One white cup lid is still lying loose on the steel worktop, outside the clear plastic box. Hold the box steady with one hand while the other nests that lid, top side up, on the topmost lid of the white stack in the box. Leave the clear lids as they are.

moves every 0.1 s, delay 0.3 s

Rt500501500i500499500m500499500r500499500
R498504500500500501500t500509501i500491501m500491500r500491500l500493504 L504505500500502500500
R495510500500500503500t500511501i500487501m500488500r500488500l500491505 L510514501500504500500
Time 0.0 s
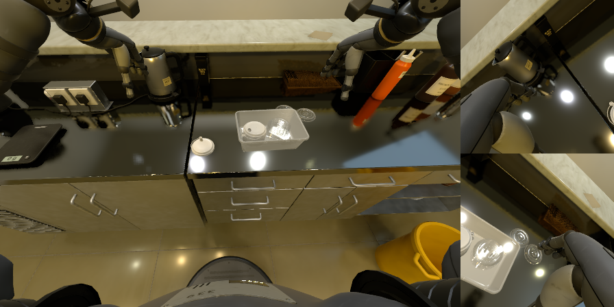C551 R570556356500600499498501600096t515488623i521606624m504606625r487607622l472604602e623550287 L438556360500600500503500400096t515512623i521394624m504394625r487393622l472396602e383547294

R491519500500499506500t500515501i500486501m500488500r500488500l501491504 L519526503500507500500
R487527501500499509500t500513500i500488500m500488500r500488500l501490504 L526537504500509500500
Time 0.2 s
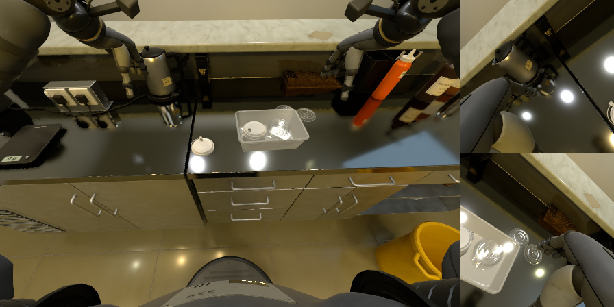C551 R569557356499600500498500600092t515493624i521599625m504601625r488601622l472601604e623550287 L440557361500600500501500400096t515512623i521394624m504394625r487393622l472396602e383547294

R486532501499499510500t500512500i500489500m500488500r500488500l500492502 L530543504500511500500
R486533501499499510500t500513500i500489500m500488500r500488500l500487502 L531543504500512500500
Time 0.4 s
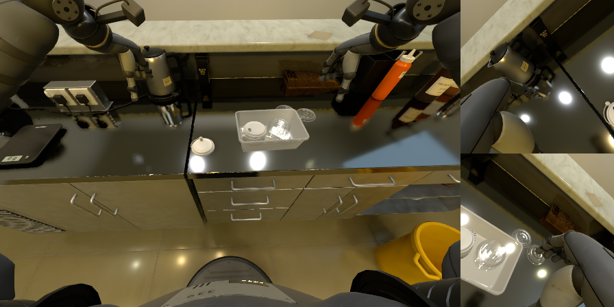C551 R567560356495600500497500600079t515500624i521592626m504595625r488595622l472596607e624552286 L443561361500600500497500400096t515512623i521394624m504394625r487393622l472396602e384550294

R486533501500499510500t500511500i500490500m500488500r500489500l500488500 L531543504500512500500
R486533500500499510500t500506500i500497500m500499500r500495500l500494500 L530544503501512499500
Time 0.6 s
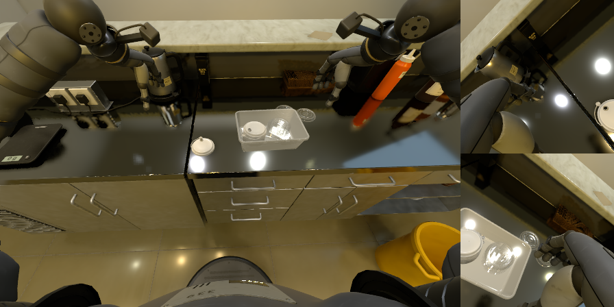C551 R564567356488599499496501600063t515508624i521585626m504587625r488587622l473590609e625556284 L449571362500600500489500401096t515512623i521394624m504394625r487393622l472396602e385554296

R488534500499499511500t501521496i500489498m500495499r500496500l500497500 L529545503501511499500e508519504
R489534501499499511500t500501500i500497500m500499500 L527545503500511500500
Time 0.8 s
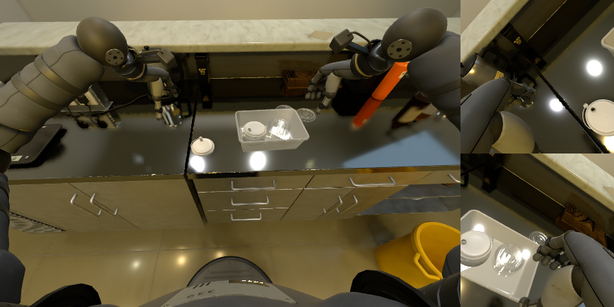C551 R561574356481598499496500600049t515515624i521578626m504580625r488580622l473581609e626559282 L456580363500600500480500402096t515512623i521394624m504394625r487393622l472396602e387559297

R490535501500500510500t501515497i500489498m500492499 L524546503500512500500
R492535500500500510500t499491502i500504501m500498501 L522548503501512500500
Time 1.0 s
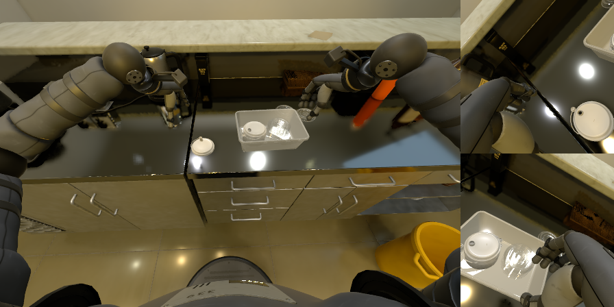C551 R557581357473596498495501600041t515521624i521575625m504579625r488578622l472579609e627562280 L462589363500600500472500404096t515512623i521394624m504394625r487393622l472396602e389563298

R494532500500499509500t500493501m500499500 L517545502501510499500
R496527500500499508500e504505490 L512539501500509499500
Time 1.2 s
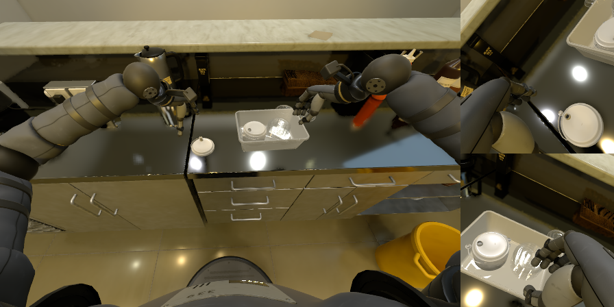C551 R555588357466594498495500600033t515526623i521571625m504576625r488576622l473578609e627565277 L467599364500600500463500407096t515512623i521394624m504394625r487393622l472396602e391568299

R498521500500500506500t500496500i500502500m500501500 L506530501500506500500
R500515500500500504500 L502521500501504500500
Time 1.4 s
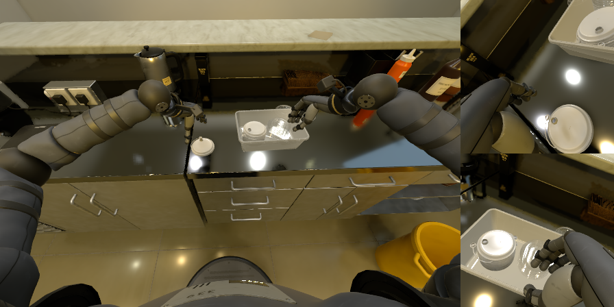C551 R553595357459591497494500600036t515523624i521573625m504574625r488576622l473578609e628568275 L471609364500600501456501410096t515512623i521394624m504394625r487393622l472396602e393573299

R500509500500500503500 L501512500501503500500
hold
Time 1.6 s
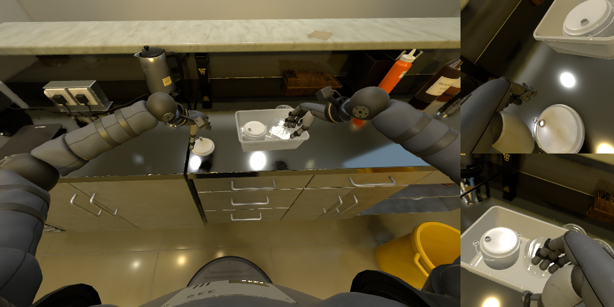C551 R553600357455589497494500600041t515519624i521575626m504575625r488576622l473578609e629568273 L473616365500600500451500413096t515512623i521394624m504394625r487393622l472396602e394576299

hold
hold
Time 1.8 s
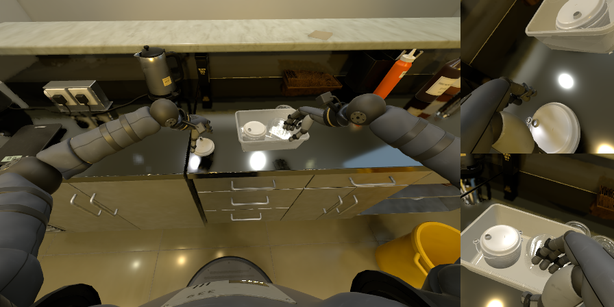C551 R553602357453588497494500600042t515519624i521575625m504575625r488576622l473578609e629569272 L473619365500600501449501414096t515512623i521394624m504394625r487393622l472396602e394577298

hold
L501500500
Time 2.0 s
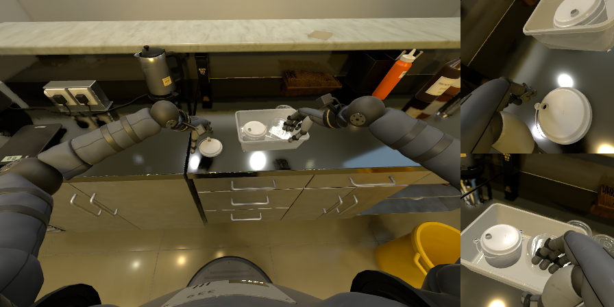C551 R553602357453588497494500600042t515519624i521575625m504575625r488576622l473578609e629569272 L473619365500600501449501414096t515512623i521394624m504394625r487393622l472396602e394577298

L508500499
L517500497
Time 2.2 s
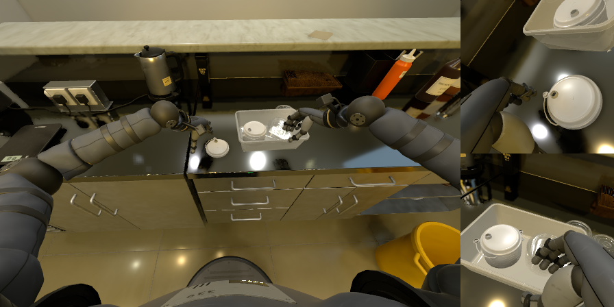C551 R553602357453588497494500600042t515519624i521575625m504575625r488576622l473578609e629569272 L473619365500600501449501414096t515512623i521394624m504394625r487393622l472396602e394577298

L528500496
L534500495e522502514
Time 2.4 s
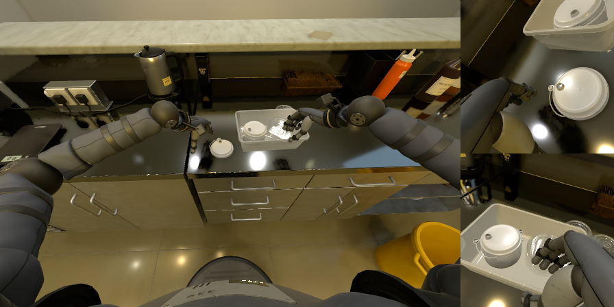C551 R553602357453588497494500600042t515519624i521575625m504575625r488576622l473578609e629569272 L476619364500600501449501414096t515512623i521394624m504394625r487393622l472396602e395577299

L528500496e518499512
L517499498e511500507
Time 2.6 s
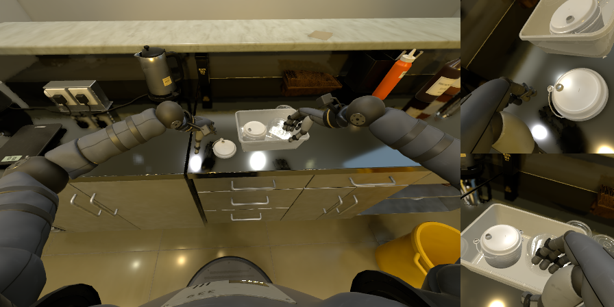C551 R553602357453588497494500600042t515519624i521575625m504575625r488576622l473578609e629569272 L480619364500600501449501414096t515512623i521394624m504394625r487393622l472396602e399578301

L507500499
hold
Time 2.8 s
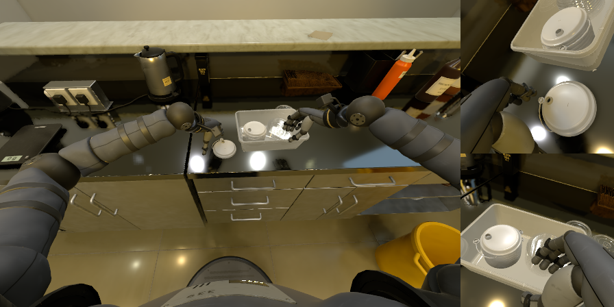C551 R553602357453588497494500600042t515519624i521575625m504575625r488576622l473578609e629569272 L486619363500600501449501414096t515512623i521394624m504394625r487393622l472396602e403578303

L499500500
hold
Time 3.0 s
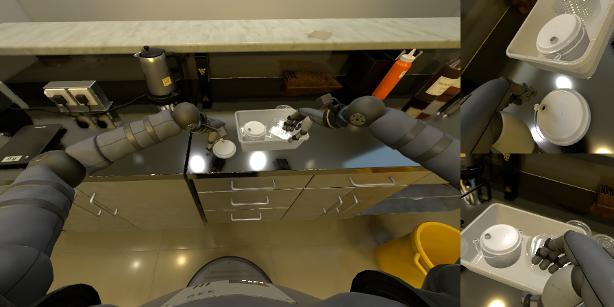C551 R553602357453588497494500600042t515519624i521575625m504575625r488576622l473578609e629569272 L489619362500600501449501414096t515512623i521394624m504394625r487393622l472396602e404579304

R500501500t500504500i500496500m500496500r500495500l500497500 L501500500
R499505500t500505500i500495500m500495500l500496500 L505501499
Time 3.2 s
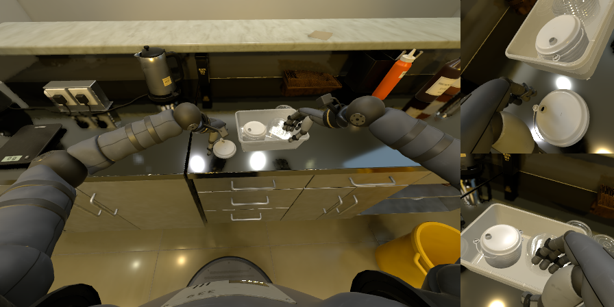C551 R553602357453588497494500600042t515519624i521575625m504575625r488576622l473578609e629569272 L488619362500600501449501414096t515512623i521394624m504394625r487393622l472396602e404579304

R498511501t500505500i500495500m500495500r500495500l500496500 L510503498
R498518501t500504500i500495500m500495500r500495500l500496500 L515506498
R499523500t500504500i500495500m500495500r500495500l500496500 L518510498
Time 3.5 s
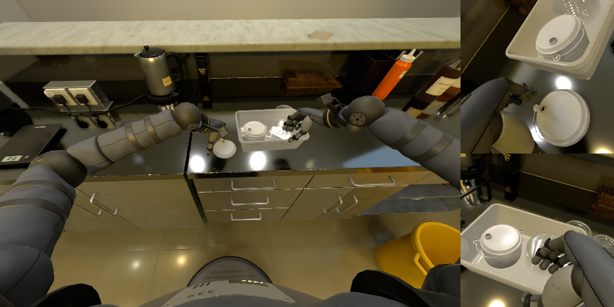C551 R553602357453588497494500600038t515520624i521573625m504573625r488574622l472576609e629569272 L489619362500600501449501414096t515512623i521394624m504394625r487393622l472396602e405579304

R499519500t500504500i500495500m500495500r500495500l500496500 L513513499
R500511500t500504500i500495500m500495500r500495500l500495500 L506514499
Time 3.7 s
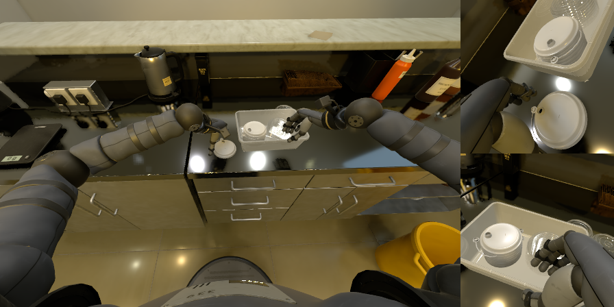C551 R552606358453588497494500600030t515524624i521569625m504569625r488570622l472573609e629570272 L492620362500600501449501414096t515512623i521394624m504394625r487393622l472396602e407580305

R500504500t500504500i500495500m500495500r500495500l500495500 L500512499
Rt500504500i500494500m500495500r500495500l500494500 L499509499
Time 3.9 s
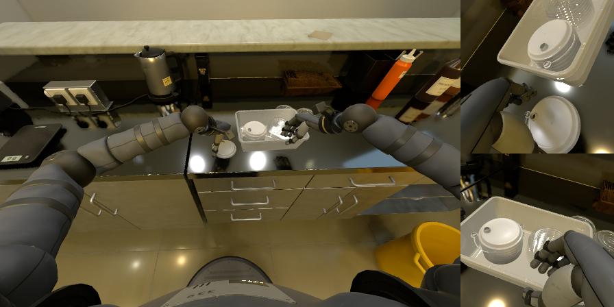C551 R552610357453588497494500600026t515526624i521567625m504567625r488567622l472571609e628572272 L495623361500600501449501414096t515512623i521394624m504394625r487393622l472396602e410581306

Rt500504500i500494500m500495500r500494500l500494500
Rt500504500i500494500m500495500r500494500l500494500
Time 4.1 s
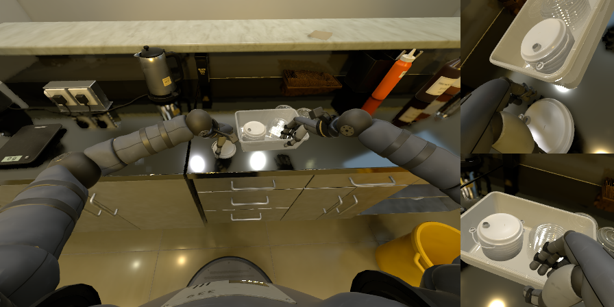C551 R552612357453588497494500600019t515529624i521563626m504563625r488563622l472567610e628572272 L496626361500600501449501414096t515512623i521394624m504394625r487393622l472396602e410583305

R500501501t500504500i500494500m500495500r500494500l500494500
Rt500505500i500494500m500494500r500494500l500494500
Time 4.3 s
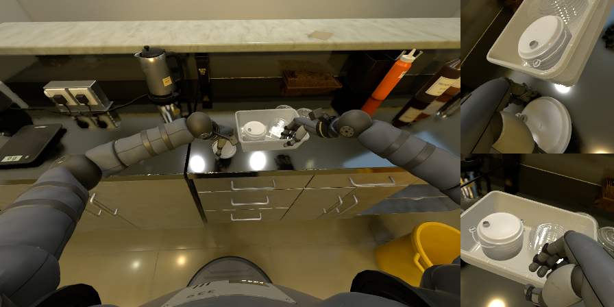C550 R552612358453588497494500600015t515530624i521560626m504560625r488561622l472565610e628572272 L496626362501600502449502414096t515512623i521394624m504394625r487393622l472396602e410583306

Rt500505500i500495500m500494500r500495500l500494500
Rt500502499i500498499m500499499r500498499l500492500
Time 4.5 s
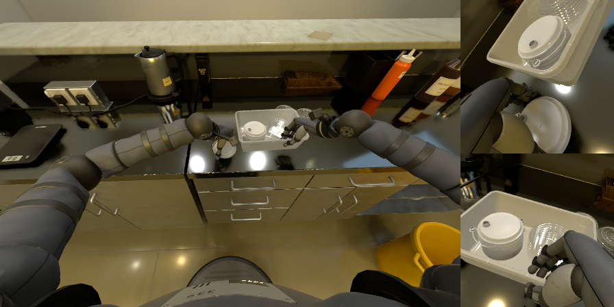C550 R552612358453588497494500600009t515533624i521556626m504557626r488557622l472561610e628572272 L496626362501600502449502414096t515512623i521394624m504394625r487393622l472396602e410583305

Rt500507497i500497498r500497499 Lt500495501i500505501m500506500r500505500l500503502
Rt501512496i499495497m500499498
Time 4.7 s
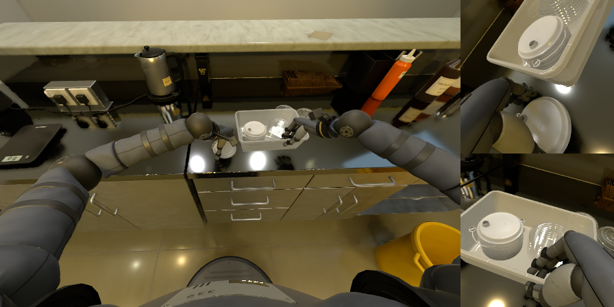C550 R552612358453588497494500600005t515534625i521553626m504554626r487554622l472557610e628572272 L496626362501600502449502414096t515512623i521394624m504394625r487393622l472396602e410583305

Rt501514496i500497498m500498499r500498499l501499499 L499503500i500506501r500505500l500503502
Ri500498498 Lt500491501i500506500m500507501r500505500l500504502
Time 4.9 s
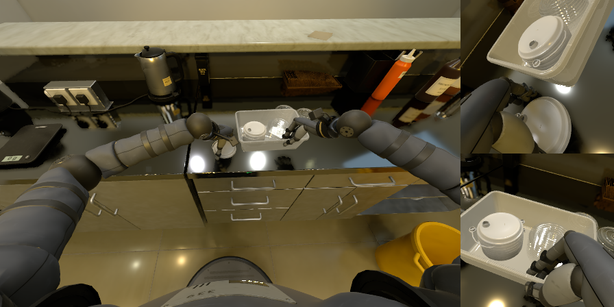C550 R552612358453588498494499600004t515533625i521551626m504554625r487553622l471552610e628572272 L496626362501600502449502414096t515512623i521396625m504394625r488394622l472396603e410583305

Rt501512496i500498498 Lt500491501m500508501r500505500
Ri500498498 Lt500492501i500505500r500505500l500503501
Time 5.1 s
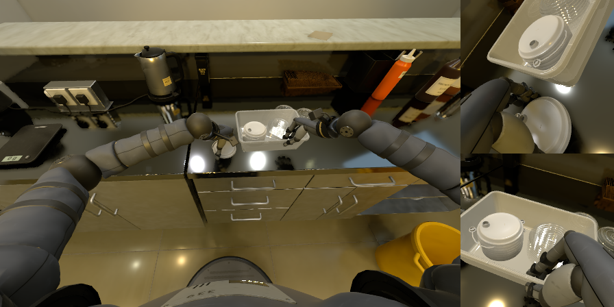C551 R552612358453588498494499600003t515534624i521550625m504553624r487553622l472551610e628572272 L496626362501600502449502414096t515510623i521400625m504396624r488398622l472399604e410583305

Ri500498498 Lt500498501i500499500m500507501r500505500
L500504500499500500500m500507501r500505500
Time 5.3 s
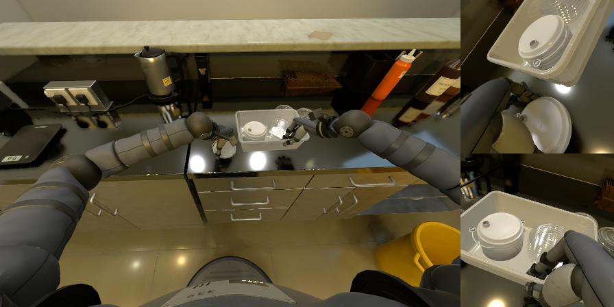C551 R552612358453588498494499600002t515534624i521550625m504553624r487553622l472551609e628572272 L496626362501600502449502414093t515508623i521403625m504397624r488401622l472401605e410583305

Lr500505500l500506503
L497499499r500505500l501514504
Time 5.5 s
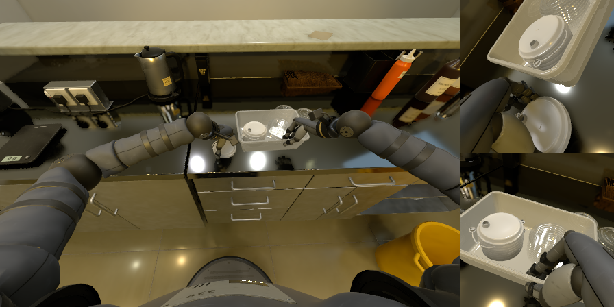C551 R552612358453588498494499600002t515534624i521550625m504553624r487553622l472552609e628572272 L496626362501600502449502414090t515506624i521403625m504400625r488404622l472403606e410583305

L492490498r500505500
L490475499t500496501i500502500m500500501r500499500l500501500
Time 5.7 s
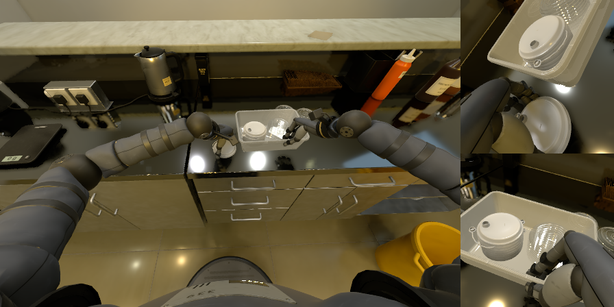C551 R552612358453588498494499600002t515534624i521550625m504553624r487553622l472551609e628572272 L496626362501600502449502414091t515507624i521401625m504401625r488408622l472404606e410583305

L492459500499500500500t500490502i500505501l500492498e493477506
L497451500i500504501m500500499
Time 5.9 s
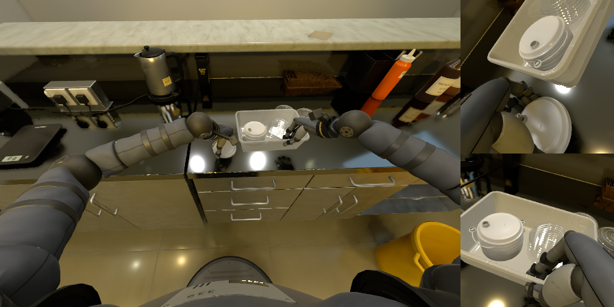C551 R552612358453588498494499600002t515534624i521550625m504553624r487553622l472551609e628572272 L495625361501600501449501414090t515508624i521402625m504404625r488409621l473413609e409582305

L501450502499500501500t500493501m500502499r500501500l500496499
L513461507i500504501m500503500r500501500
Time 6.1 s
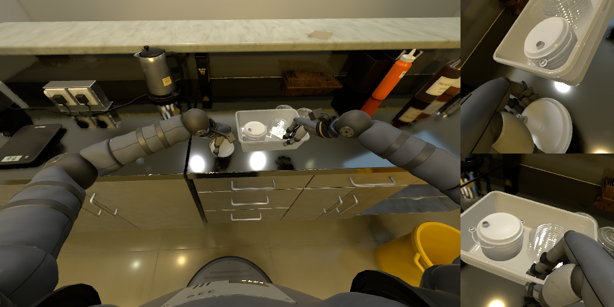C551 R552612357453588498494499600002t515534624i521550625m504553624r487553622l472551609e628572272 L493619361501600501449501414090t515507624i521403625m504403626r488409622l472413609e407578306

L529480515
Rt502512496i499498498m500499499l499500500 L536496520t499495501m500503500
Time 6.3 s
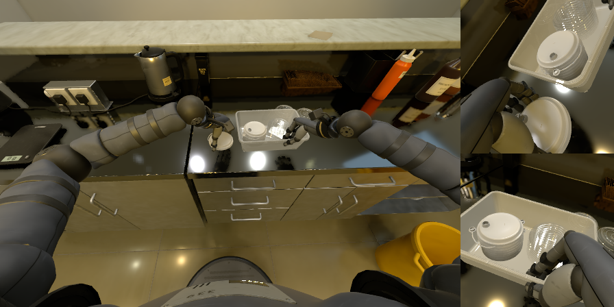C551 R552612358453588498494499600002t515534624i521550625m504553624r487553622l472551609e628572272 L493608362501600500449501414088t515505625i521402625m504402625r488408621l473408608e408573308

L534504519
L526505515500500500500
